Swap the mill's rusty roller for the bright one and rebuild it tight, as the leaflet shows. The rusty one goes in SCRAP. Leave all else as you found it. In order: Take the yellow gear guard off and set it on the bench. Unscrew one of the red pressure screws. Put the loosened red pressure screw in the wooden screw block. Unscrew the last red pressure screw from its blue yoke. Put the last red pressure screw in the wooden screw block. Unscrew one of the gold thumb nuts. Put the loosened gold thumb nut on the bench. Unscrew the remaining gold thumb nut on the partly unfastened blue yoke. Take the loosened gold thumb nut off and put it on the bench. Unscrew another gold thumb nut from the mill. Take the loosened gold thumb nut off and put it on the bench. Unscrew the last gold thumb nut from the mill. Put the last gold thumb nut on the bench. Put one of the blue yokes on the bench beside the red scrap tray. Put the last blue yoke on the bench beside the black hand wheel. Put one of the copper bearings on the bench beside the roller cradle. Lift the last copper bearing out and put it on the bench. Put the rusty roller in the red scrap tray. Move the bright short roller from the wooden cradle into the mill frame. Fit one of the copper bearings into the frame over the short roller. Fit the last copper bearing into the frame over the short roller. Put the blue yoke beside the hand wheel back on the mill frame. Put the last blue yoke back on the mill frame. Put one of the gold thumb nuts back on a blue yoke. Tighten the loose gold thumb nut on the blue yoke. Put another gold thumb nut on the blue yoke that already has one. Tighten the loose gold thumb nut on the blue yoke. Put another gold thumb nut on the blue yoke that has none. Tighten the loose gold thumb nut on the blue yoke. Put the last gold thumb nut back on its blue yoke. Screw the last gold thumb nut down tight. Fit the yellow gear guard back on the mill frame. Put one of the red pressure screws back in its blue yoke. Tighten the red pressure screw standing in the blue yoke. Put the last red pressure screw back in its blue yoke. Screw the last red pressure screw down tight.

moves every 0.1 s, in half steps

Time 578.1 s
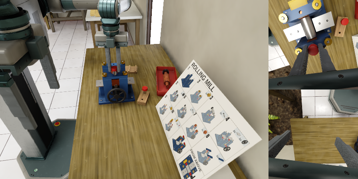C538 R441579327500600500501500600128e367519287 L473614422500600500599500485029e477556507

L498500503500644500500
L498500503500642500500
L498500503500642500500e499502497
L498500503500642500500
L498500503500644500500
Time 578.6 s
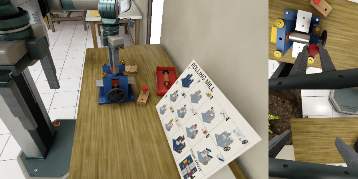C538 R442579327500600500501500600128e367519287 L473614422500600500540500408029e477557507

L498500503500644500500
L498500503500644500500
L498500503500642500500e500502496
L498500503500642500500
L498500503500642500500
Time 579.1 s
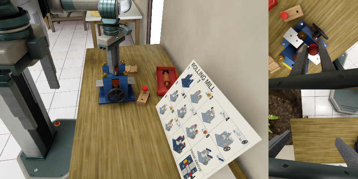C538 R442579327500600500501500600128e367519287 L473614422500600500444500417029e477557506

L498500503500644500500
L498500503500636500500
L498500503500598500500
L498500503500554500500
hold
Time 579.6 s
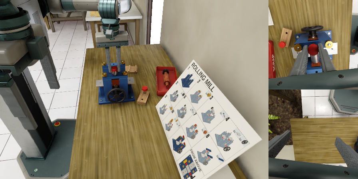C538 R442579327500600500501500600128e367519287 L473614422500600500401500484029e477558506

hold
hold
hold
L498498503500500500500
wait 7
L498498503500456500510
